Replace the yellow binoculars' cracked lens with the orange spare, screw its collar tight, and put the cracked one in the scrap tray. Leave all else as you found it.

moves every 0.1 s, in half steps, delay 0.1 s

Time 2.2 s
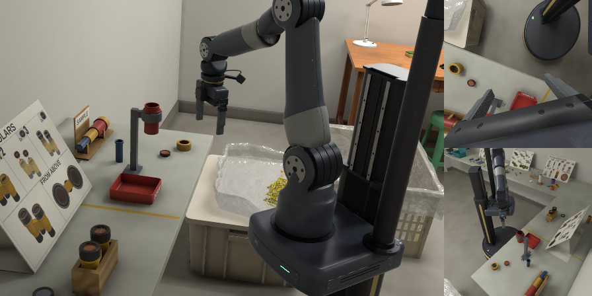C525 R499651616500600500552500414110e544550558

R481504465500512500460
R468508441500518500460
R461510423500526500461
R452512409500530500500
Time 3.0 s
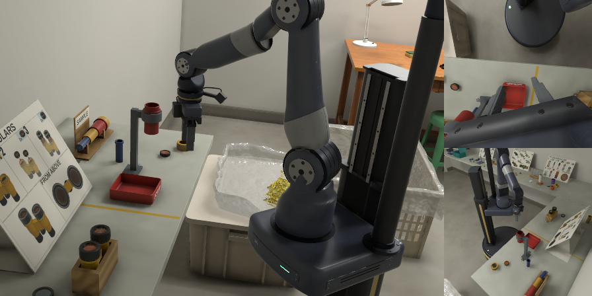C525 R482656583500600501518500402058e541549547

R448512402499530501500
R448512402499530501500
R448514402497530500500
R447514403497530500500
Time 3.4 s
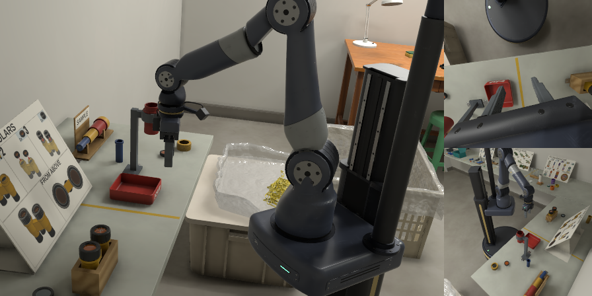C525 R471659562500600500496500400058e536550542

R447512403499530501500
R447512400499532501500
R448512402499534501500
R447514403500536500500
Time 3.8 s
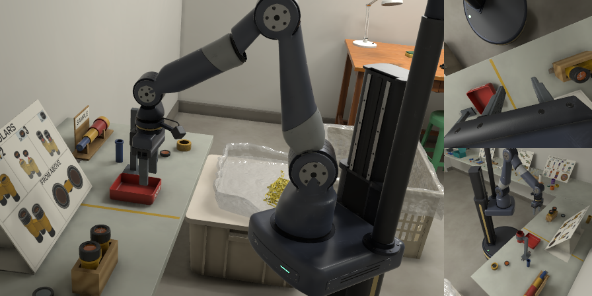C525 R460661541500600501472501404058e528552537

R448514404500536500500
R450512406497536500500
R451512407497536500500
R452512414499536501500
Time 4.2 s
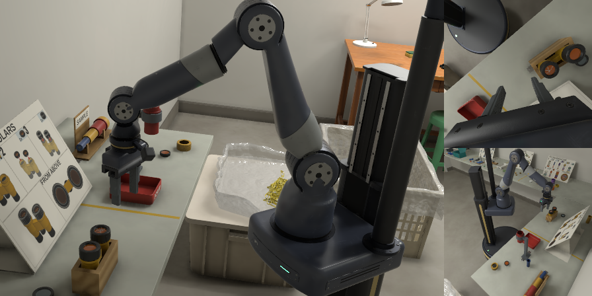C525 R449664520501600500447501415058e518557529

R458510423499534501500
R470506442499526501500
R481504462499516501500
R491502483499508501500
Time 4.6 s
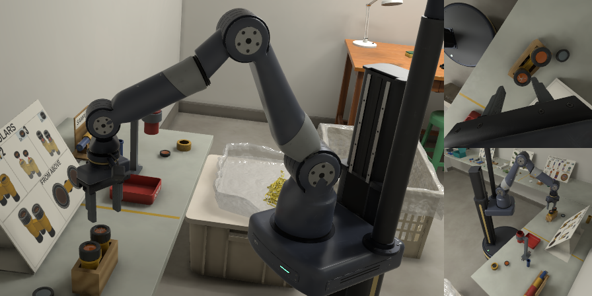C525 R442666507500600500432500427058e511562523

hold
hold
hold
R501498501
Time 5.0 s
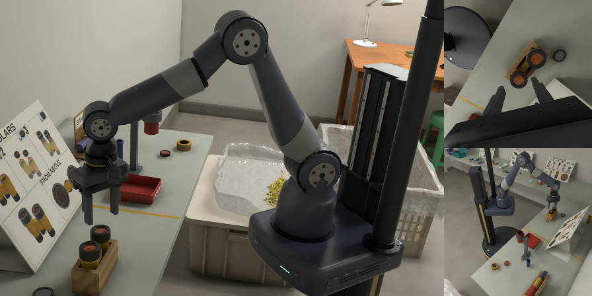C525 R441666506500600500431500428058e511562523

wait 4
R501498501
hold
hold
R501498501
hold
R501500501500502500497
R499510504500510500500
R496522504500520500500
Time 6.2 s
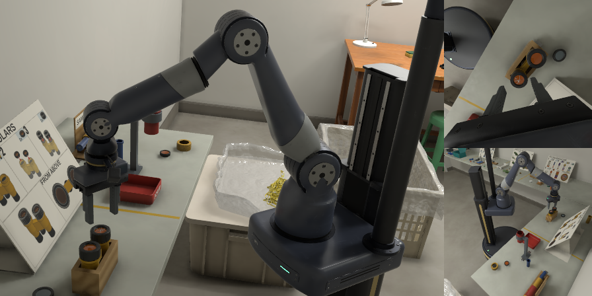C525 R441667506500600500429500430055e511562523

R496530504500526500500
R497534503500528500500
R499536501500528500500
R500534500500524500500
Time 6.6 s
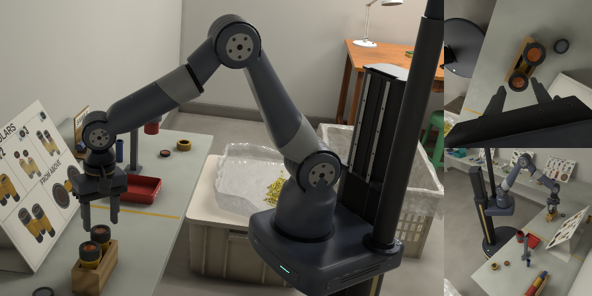C525 R440674507500600500416500446055e507565522

R501528501500514500500
R500520500
R501510501
hold
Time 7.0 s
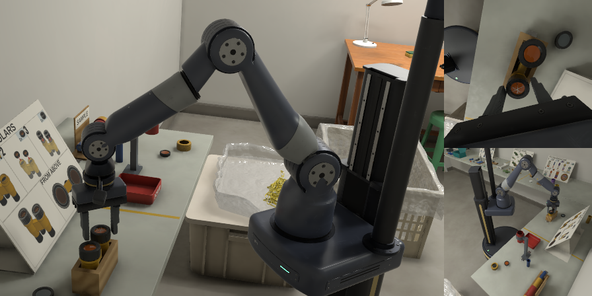C525 R440679507500600500413500451055e504567522

hold
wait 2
R501500501500500500481
hold
hold
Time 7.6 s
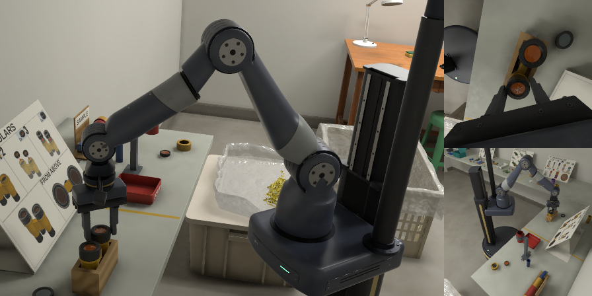C525 R440679507500600500413500451044e504567522

R501498499
R501498499500496500500
R501498501500488500500
R501498501500472500490
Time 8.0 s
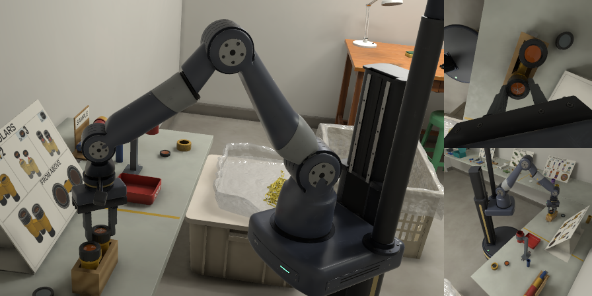C525 R440679507500600500415500448044e504567522

R501498501500456500500
R500498500500434500500
R501498501500410500500
R501498501500394500500
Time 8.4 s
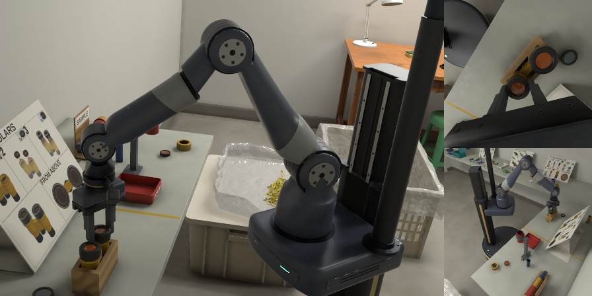C525 R440679507500600500449500414043e504567522

R501498501500392500500
R501498501500392500500
R503498500500390500500
R503498500500390500500
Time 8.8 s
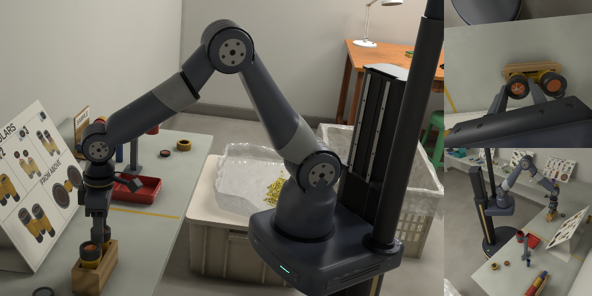C525 R440679507500600500527500404043e505567522

R503498500500390500500
R501498501500392500500
R501498501500392500500
R501498501500392500500
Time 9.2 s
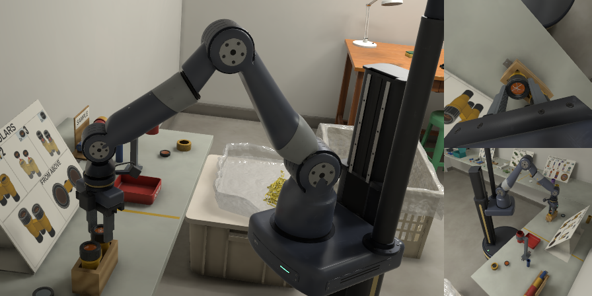C525 R440679507500600500589500454043e505567522

R501498501499392501500
R501498501499390501500
R501498501500390500500
R501498501501390501500
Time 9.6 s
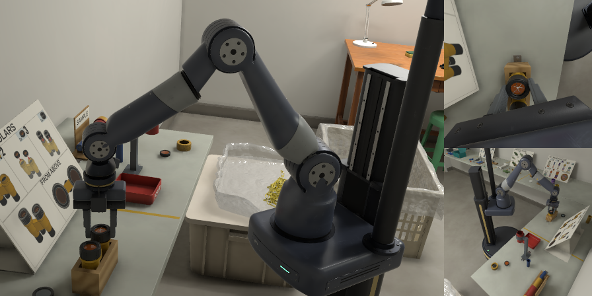C525 R441679507500600500594500534043e505567522

R501498501501392501500
R501498501500392500500
R501498501500390500500
R501498501499404501500
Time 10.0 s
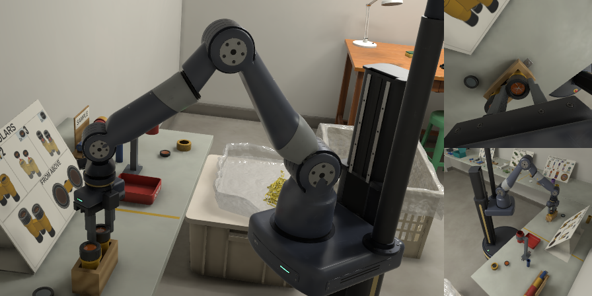C525 R441679507500600500540500592043e505567522

R501498501499426501500
R500498500500454500500
R500498500500480500500
hold
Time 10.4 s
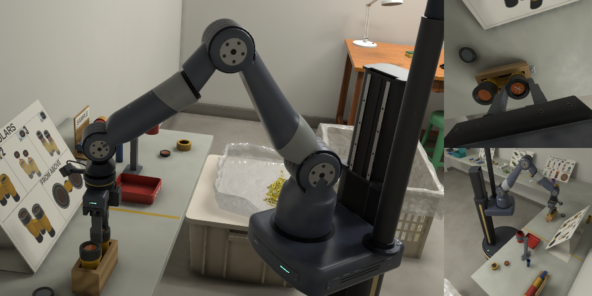C525 R441679507500600500504500600043e505567522

hold
R501498501500500500510
hold
hold
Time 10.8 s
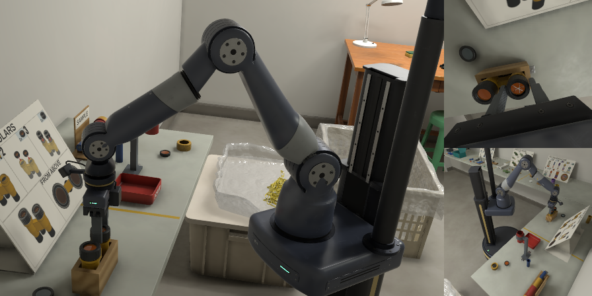C525 R441679507500600500503500600053e505567522

hold
R501498501499504501500
R500498500500522500500
R501500501500546500500
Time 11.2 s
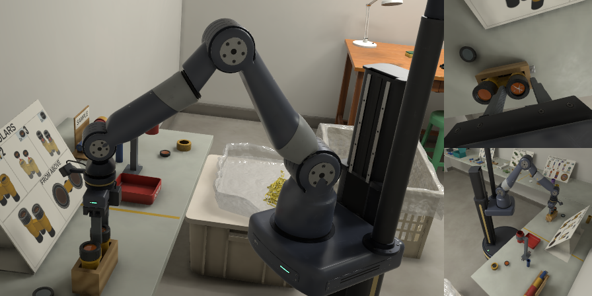C525 R440678507500600500510500599053e505567522

R501500501500574500500
R501498501500598500500
R500498500500608500500
R501500499500610500500
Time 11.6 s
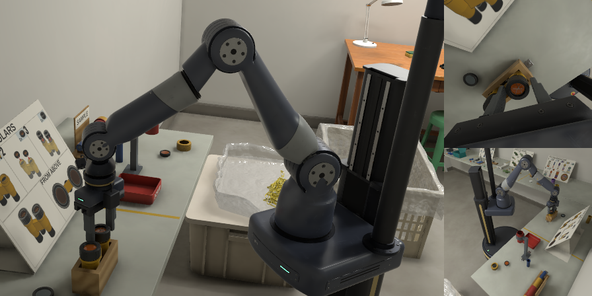C525 R440679507500600500569500572053e505567522

R503500500500610500500
R501498501500610500500
R501498501500610500500
R501498501500608500500
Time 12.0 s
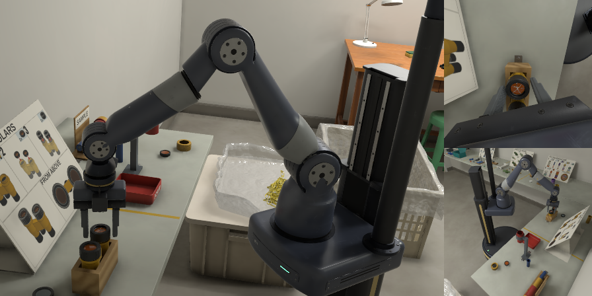C525 R440679507500600500600500498053e505567522

R501500501500610500500
R501500501500612500500
R501498501499610499500
R501498501497608500500
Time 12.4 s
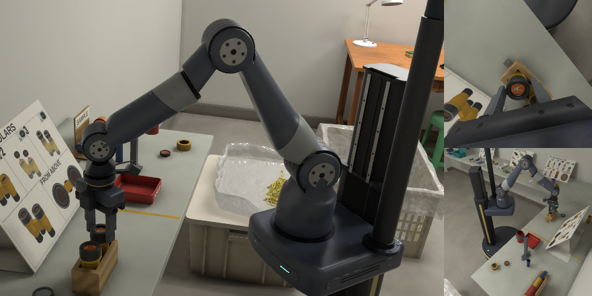C525 R441679507500600500567500426053e505567522

R500498500500610500500
R500498500500610500500
R503500500500610500500
R501500501500610500500
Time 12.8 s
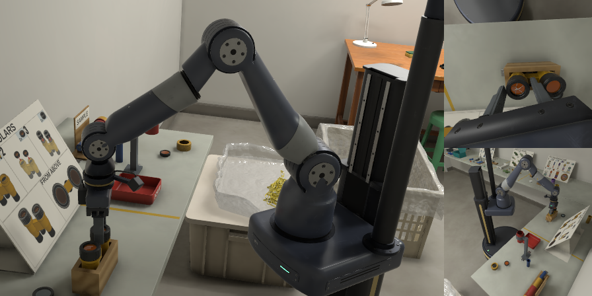C525 R441679507500600500490500400053e505567522

R501498501500610500500
R501498501500610500500
R501498501500610500500
R500500500500606500500
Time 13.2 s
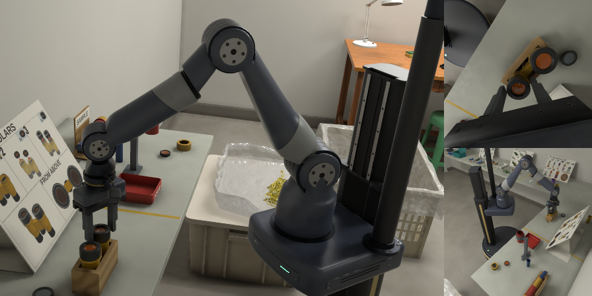C525 R440679507500600500421500439053e505567522

R500500500500586500500
R503498500500562500500
R503498500499532501500
hold
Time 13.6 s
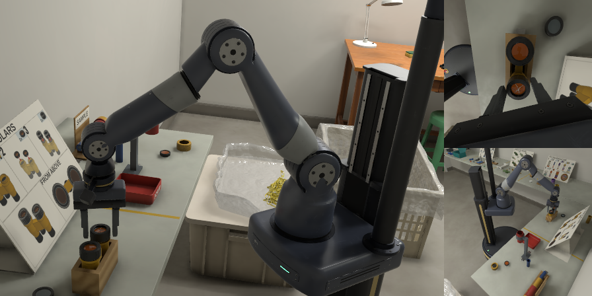C525 R441679507500600500401500483053e505567522

hold
R501498501500500500482
hold
hold
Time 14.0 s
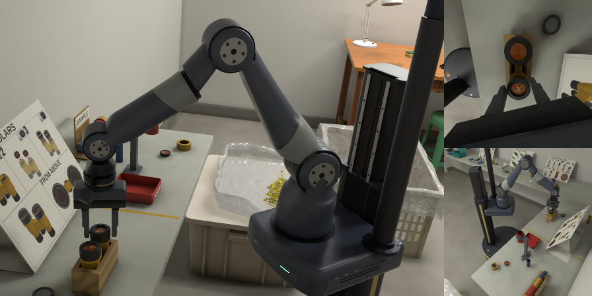C525 R441679507500600500401500484045e505567522

hold
R501500501500496500500
R501500501500478500500
R501500501500454500500
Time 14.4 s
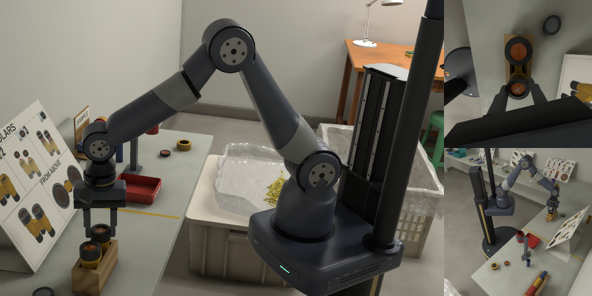C525 R441679507500600500403500477044e505567522

R501500501500424500500
R501500501500402500500
R501498501500394500500
R501498501500390500500
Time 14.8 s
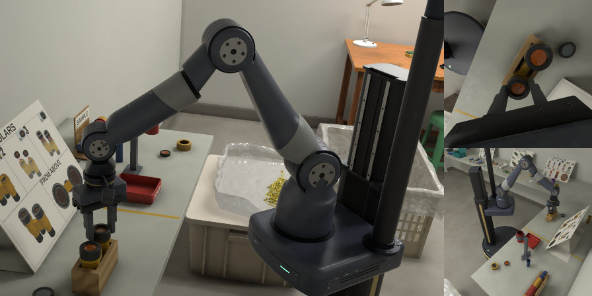C525 R441679507500600500438500422044e505567522

R501500501500390500500
R501498501500390500500
R501498501500390500500
R501498501499390501500
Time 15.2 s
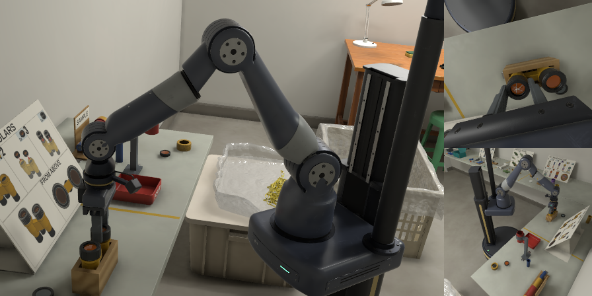C525 R441678507501600500515500401044e505567522

R500498500499390501500
R500500500500390500500
R500500500501388501500
R501498501499390501500
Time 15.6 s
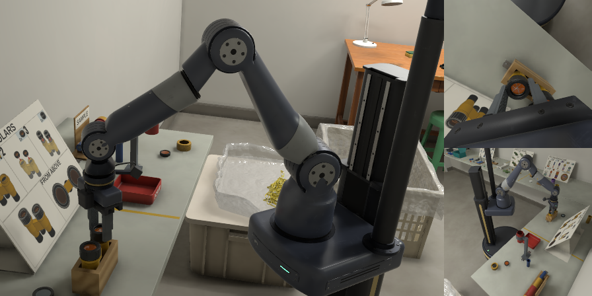C525 R440678507500600500583500444044e505567522

R501498501499392501500
R501500501500390500500
R500500500500388500500
R501500501500390500500
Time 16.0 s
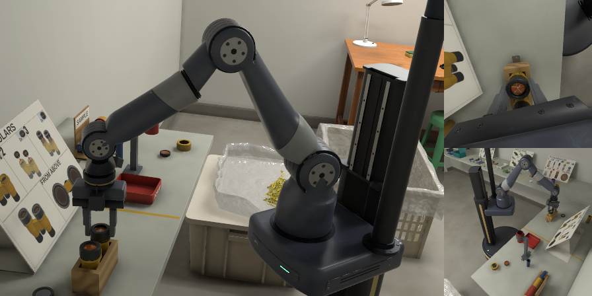C525 R440678507500600500597500523044e505567522

R503498500500390500500
R503498500499390501500
R500500500499390501500
R500500500500394500500
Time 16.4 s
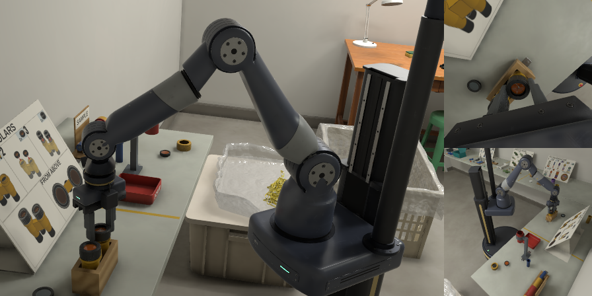C525 R440678507500600500550500587044e505567522

R501500501500412500500
R501500501499438501500
R501500501500468500500
R501500501500488500500
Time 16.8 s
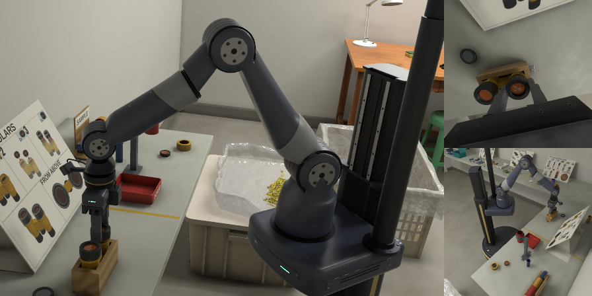C525 R440678507500600500504500600044e505567522

hold
hold
R501500501500502500510
hold
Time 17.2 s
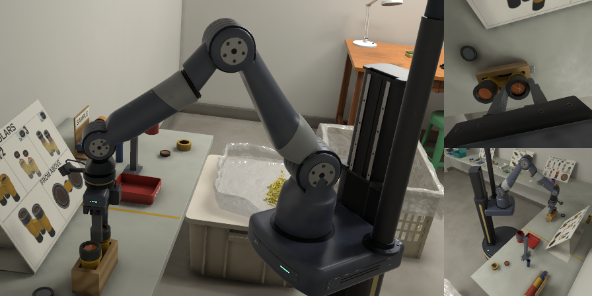C525 R440678507500600500503500600044e505566522

R500500500500500500500
R500498500
R501498501500504500500
R501498501500522500500
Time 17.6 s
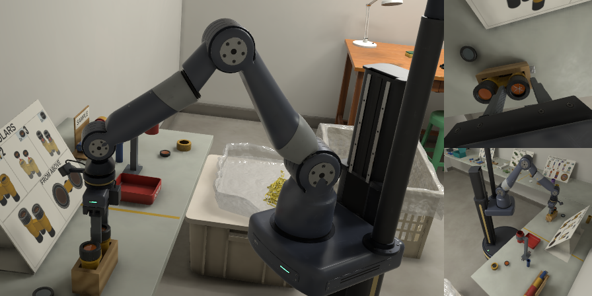C525 R440678507500600500504500600054e505567522

R501498501500546500500
R501498499500572500500
R503498500500592500500
R501500501500602500500
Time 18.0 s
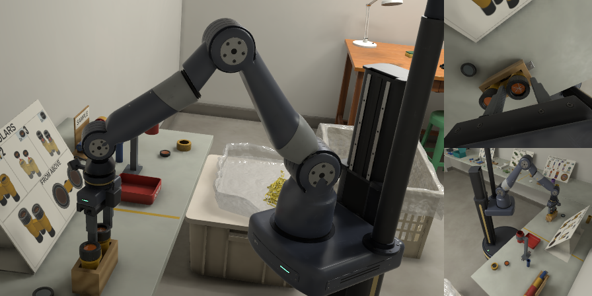C525 R440678507500600500552500586054e505566522

R501500501500604500500
R500500500500604500500
R500498500500604500500
R501498501500604500500
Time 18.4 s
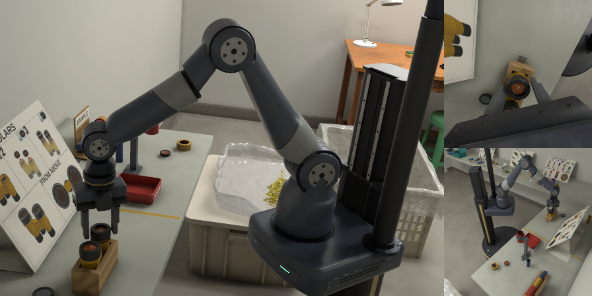C525 R440678507500600500597500525054e505567522

R501498501500604500500
R501498501500604500500
R501500501500604500500
R501500501500604500500
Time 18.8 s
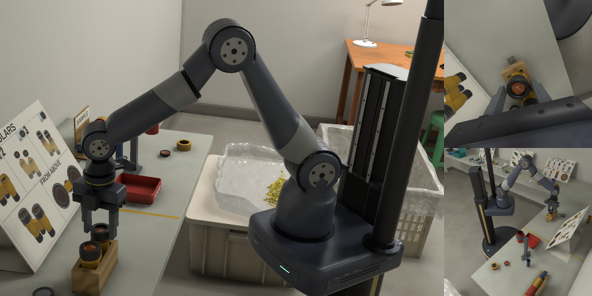C525 R440678507500600501586500450054e505566522

R501500501499604499500
R500498500499604499500
R501498501500602500500
R503498500500602500500
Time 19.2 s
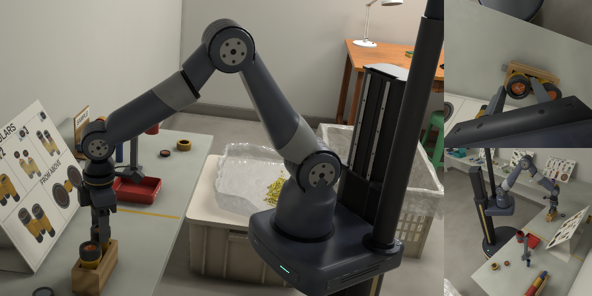C525 R440678507500600500527500404054e505567522

R503498500500604500500
R500498500500604500500
R500500500500604500500
R501500501500604500500
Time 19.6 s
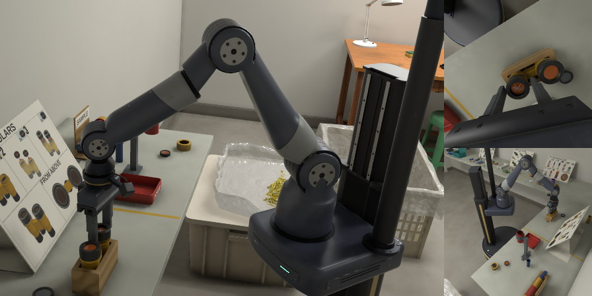C525 R440678507500600500451500413054e505567522

R501498501500604500500
R501498501500604500500
R501498501500600500500
R501500501500584500500
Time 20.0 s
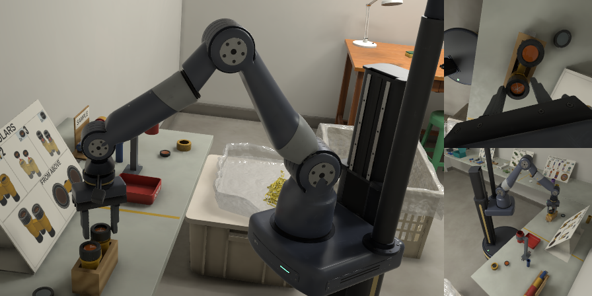C525 R440678507501600500404501471054e505567522

R501500501500560500500
R503500500500532500500
hold
R500498500
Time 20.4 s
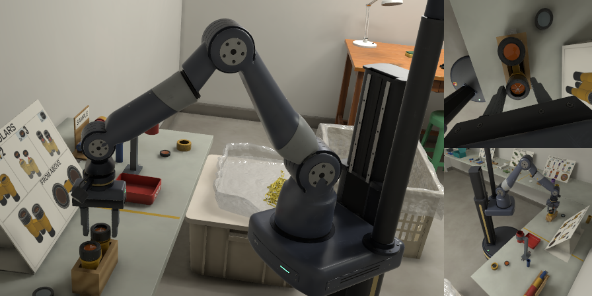C525 R441678507501600500400501500054e505567522

hold
R501498501500500500482
hold
hold
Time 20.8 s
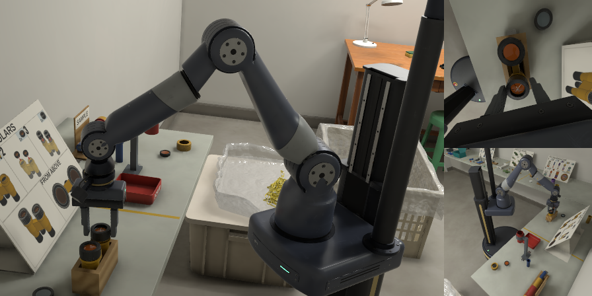C525 R440678507501600500400501499045e505567522

hold
R501498501499496501500
R501498501499478501500
R501498501500454500490
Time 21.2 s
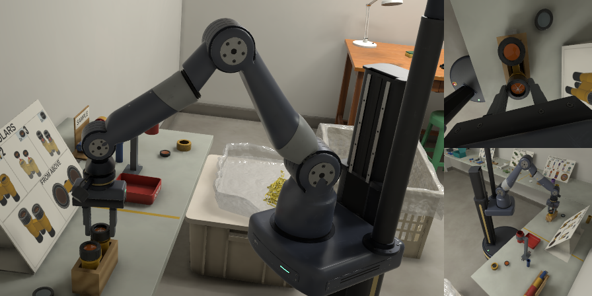C525 R440678507500600500400500492044e505566522

R500498500500426500500
R500498500500402500500
R503498500500392500500
R503498500500390500500
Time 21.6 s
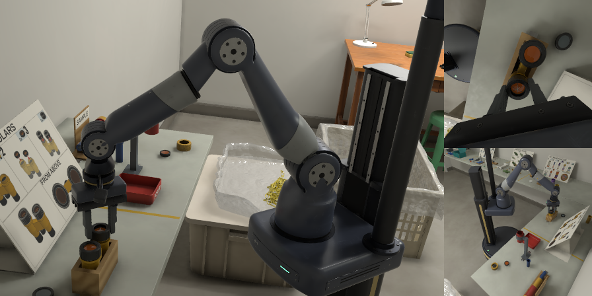C525 R440678507500600500426500433044e505567522

R501498501500390500500
R501498501499390501500
R501498501499390501500
R501498501500390500500
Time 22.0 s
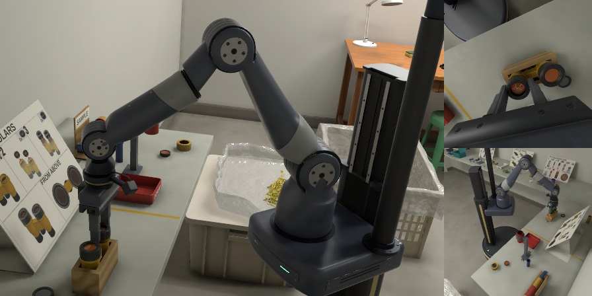C525 R440678507500600500499500400044e505566522

R500498500500390500500
R500498500500388500500
R503498500500390500500
R503498500500392500500
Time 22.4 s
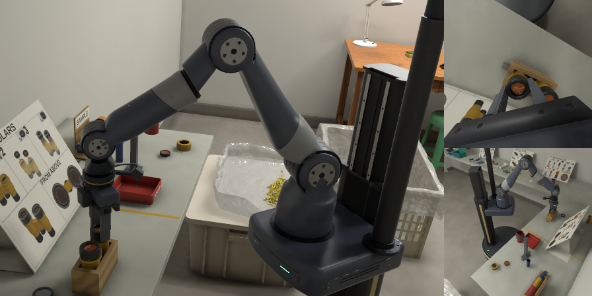C525 R440678507500600500573500431044e505567522

R501498501499390501500
R501498501499390501500
R501498501500390500500
R501498501500390500500
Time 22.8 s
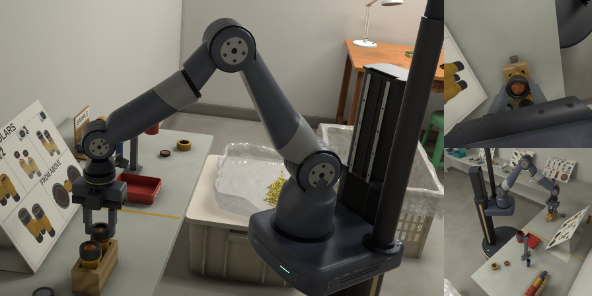C525 R440678507500600500600500507044e505566522

R501498501500392500500
R501498501499390501500
R503498500499388501500
R501498499500392500500
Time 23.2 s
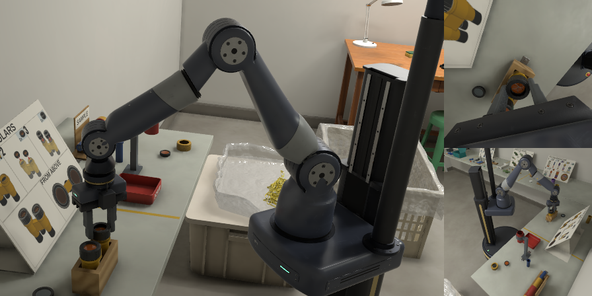C525 R440678507500600500563500577044e505566522

R500498500501412501500
R501498501500438500500
R501496501500468500500
R501492501500490500500
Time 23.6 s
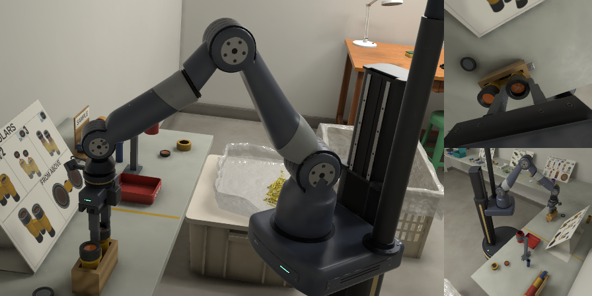C525 R440677507500600500520500598044e505566522

R501490501499498501500
R501492501
R501494501500500500500
hold
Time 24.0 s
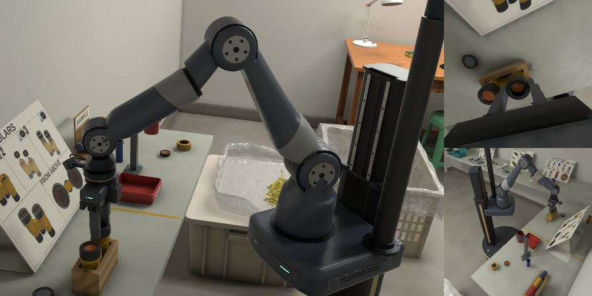C525 R440676507500600500519500598044e506566522

hold
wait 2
R500480500
R494462506500502500500
R472464529500508500500
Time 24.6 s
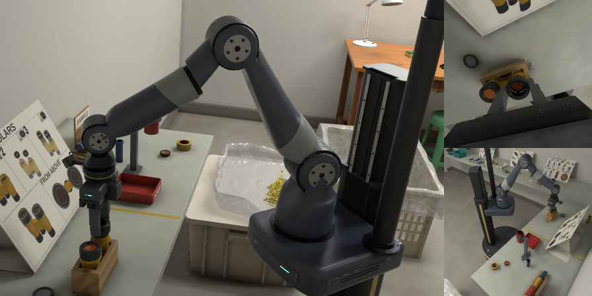C525 R440672507500600500520500598044e508564523

R450482551500514500500
R438520560500516500500
R440556559500514500500
R454588544500510500500
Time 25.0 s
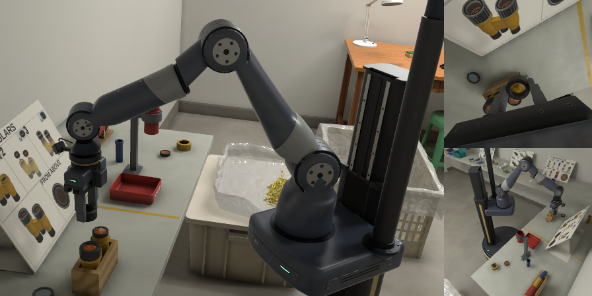C525 R428675519501600500530500595044e499571527

R473600527501506501500
R487596513
R494578506
R500554503
